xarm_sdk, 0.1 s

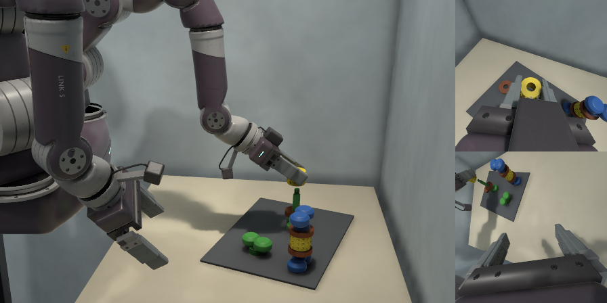R 267 -180 162, 49 42 -77, 14 -91 -40, 94. L 543 147 139, 81 2 -58, 3 -100 0, 39. Base. Camera 367 -980 587, 2 94 -33, 100 -1 1
right.set_servo_cartesian([266.9, -180.4, 162.4, -152.3, -29.9, -6.1])
right.set_gripper_position(850)
left.set_servo_cartesian([542.6, 146.5, 138.9, -180.0, -54.5, 1.7])
left.set_gripper_position(348)
base.move(0.0, 0.0, 0.0)

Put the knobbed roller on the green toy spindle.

right.set_servo_cartesian([266.8, -179.9, 162.5, -152.3, -30.0, -6.1])
left.set_servo_cartesian([544.7, 143.4, 136.0, -180.1, -54.6, 1.6])
left.set_gripper_position(312)
base.move(0.1, -0.1, 0.0)
